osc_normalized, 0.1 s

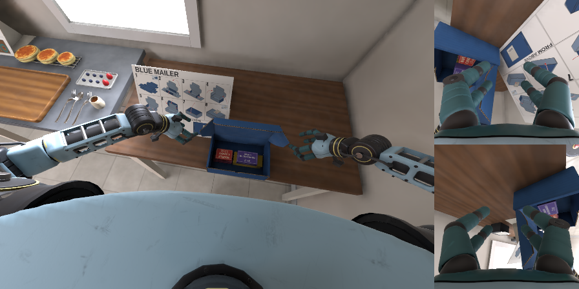R 405 -285 941, 40 41 -82, -78 62 -8, 51, tips 18 -34 131, 19 33 131, -19 33 131, -19 -33 131. L 422 155 942, 37 -43 -82, 83 56 8, 51, tips 19 34 131, 19 -33 131, -19 -33 131, -19 34 131. Base. Head 6 66. Camera 112 6 1519, 40 4 -91, 11 -99 0

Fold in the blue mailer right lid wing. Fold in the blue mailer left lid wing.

[0.011, -0.011, -0.002, 0.011, -0.015, 0.005, 0.08, 0.000, 0.000, 0.000, 0.000, 0.000, 0.000, 0.000, 0.000, 0.000, 0.000, 0.000, 0.000, 0.010, 0.009, -0.004, -0.007, -0.017, -0.007, 0.08, 0.000, 0.000, 0.000, 0.000, 0.000, 0.000, 0.000, 0.000, 0.000, 0.000, 0.000, 0.000, 0.000, 0.000, 0.000, 0.000, 0.000]
